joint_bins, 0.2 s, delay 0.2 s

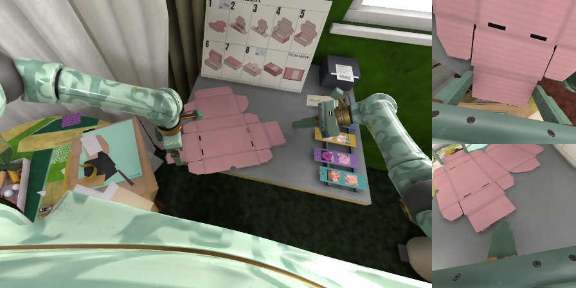R joints 49 22 -33 45 121 -96 -67, 555 -167 836, -1 80 -59, 100 1 0, 0. L joints 78 45 -109 110 88 -78 29, 386 210 815, -1 1 -100, -91 -42 0, 100. Torso joints 355. Base. Camera 124 15 1374, 48 11 -87, 23 -97 0

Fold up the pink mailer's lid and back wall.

128 128 128 127 128 128 128 0 128 121 130 121 130 127 104 204 128 128 128 128
